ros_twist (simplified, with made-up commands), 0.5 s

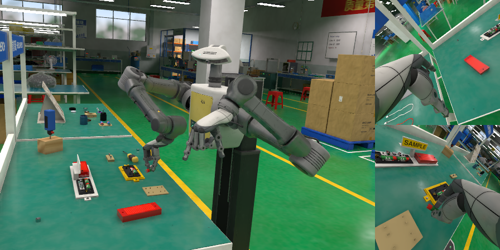R 402 110 73, 1 1 -100, 43 -90 0, 0, tips 17 40 134, 17 63 135, 7 49 68, -11 47 60. L 397 546 265, 0 0 -100, -100 0 0, 74, tips 9 10 133, 17 -112 134, 6 -47 80, -11 -43 71. Base. Camera 882 1393 568, -44 -87 -21, -90 43 6

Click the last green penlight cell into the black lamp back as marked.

right_twist: {linear: {x: 0.019, y: -0.095, z: 0.000}, angular: {x: -0.01, y: 0.01, z: -1.18}}
right_gripper: {position: 0.000}
right_thumb: {thumb_x: 0.000, thumb_y: -0.002, thumb_z: 0.000}
right_index: {index_x: 0.000, index_y: 0.000, index_z: 0.000}
right_middle: {middle_x: 0.000, middle_y: 0.000, middle_z: 0.000}
right_ring: {ring_x: 0.000, ring_y: 0.000, ring_z: 0.000}
left_twist: {linear: {x: 0.000, y: 0.000, z: 0.000}, angular: {x: 0.00, y: 0.00, z: 0.00}}
left_gripper: {position: 0.074}
left_thumb: {thumb_x: 0.000, thumb_y: 0.000, thumb_z: 0.000}
left_index: {index_x: 0.000, index_y: 0.000, index_z: 0.000}
left_middle: {middle_x: 0.000, middle_y: 0.000, middle_z: 0.000}
left_ring: {ring_x: 0.000, ring_y: 0.000, ring_z: 0.000}
cmd_vel: {linear: {x: 0.000, y: 0.000}, angular: {z: 0.000}}
